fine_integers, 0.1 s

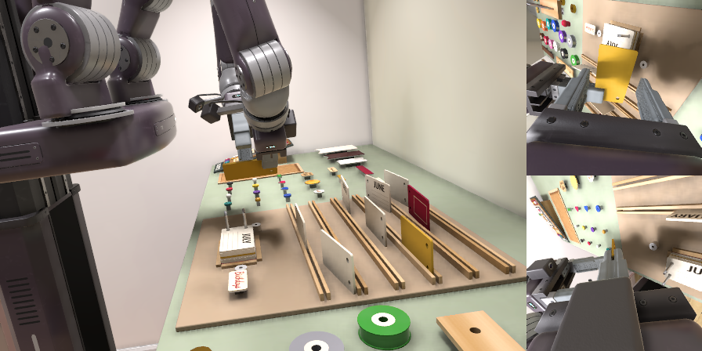R 331 -101 143, 2 71 -71, -1 -71 -71, 2. L 289 -58 151, -1 -71 -70, 2 70 -71, 70. Base. Camera 275 -832 292, 5 97 -23, 99 -9 -12
33056,-10060,14318,-23548,248,-183,242,28885,-5840,15062,-391,-28947,12093,7020,0,0,0

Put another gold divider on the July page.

33069,-10057,14310,-23556,224,-186,42,29002,-6165,14785,-391,-28949,12098,7020,-6,6,1
